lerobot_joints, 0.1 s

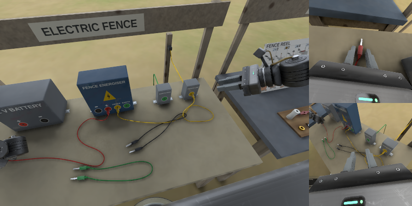R joints 26 94 -32 125 -30 15 -102, 457 -372 299, 51 64 -57, 79 -62 0, 30. L joints 35 51 -55 75 -37 -82 -36, 526 631 15, 20 81 -55, 97 -24 0, 30. Torso joints 838. Base. Camera 125 -19 680, 62 -16 -77, -25 -97 0
{"right_j1.pos": 26.1, "right_j2.pos": 93.8, "right_j3.pos": -32.1, "right_j4.pos": 124.6, "right_j5.pos": -30.0, "right_j6.pos": 15.2, "right_j7.pos": -101.8, "right_grip.pos": 28, "left_j1.pos": 35.3, "left_j2.pos": 50.9, "left_j3.pos": -54.8, "left_j4.pos": 74.9, "left_j5.pos": -36.6, "left_j6.pos": -82.2, "left_j7.pos": -35.8, "left_grip.pos": 28, "t1.pos": 838.4, "forward.pos": 0.0, "left.pos": 0.0, "turn_left.pos": 0.0}

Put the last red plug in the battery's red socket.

{"right_j1.pos": 26.2, "right_j2.pos": 93.7, "right_j3.pos": -32.1, "right_j4.pos": 124.6, "right_j5.pos": -30.0, "right_j6.pos": 15.2, "right_j7.pos": -101.8, "right_grip.pos": 28, "left_j1.pos": 35.4, "left_j2.pos": 50.9, "left_j3.pos": -54.8, "left_j4.pos": 74.9, "left_j5.pos": -36.6, "left_j6.pos": -82.1, "left_j7.pos": -35.8, "left_grip.pos": 0, "t1.pos": 838.4, "forward.pos": 0.1, "left.pos": 0.0, "turn_left.pos": 0.0}
